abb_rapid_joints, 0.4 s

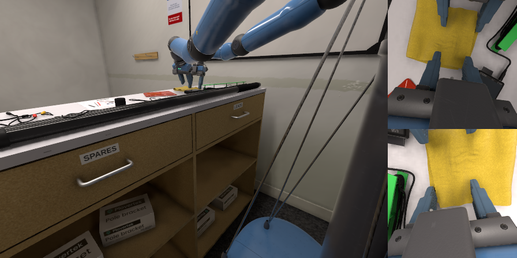R joints 11 63 34 17 -102 -113, 719 -274 919, -4 29 -96, 97 25 4, 60. L joints -27 58 45 21 -78 -51, 704 -186 954, 21 -51 -84, -97 -24 -10, 39. Torso joints 598. Camera -40 567 1041, 64 -69 -34, -74 -67 -2
T_ROB_R: MoveAbsJ [10.8,63.1,33.8,16.6,-102.0,-112.6], vmax, fine, tool0;
T_ROB_R: g_MoveTo 59.7;
T_ROB_L: MoveAbsJ [-26.6,58.2,45.3,21.5,-77.8,-51.1], vmax, fine, tool0;
T_ROB_L: g_MoveTo 39.0;
Set_torso [598.4];

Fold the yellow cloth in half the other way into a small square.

T_ROB_R: MoveAbsJ [10.8,63.7,31.3,16.6,-100.2,-113.2], vmax, fine, tool0;
T_ROB_R: g_MoveTo 59.9;
T_ROB_L: MoveAbsJ [-26.7,58.5,44.7,21.4,-77.4,-51.1], vmax, fine, tool0;
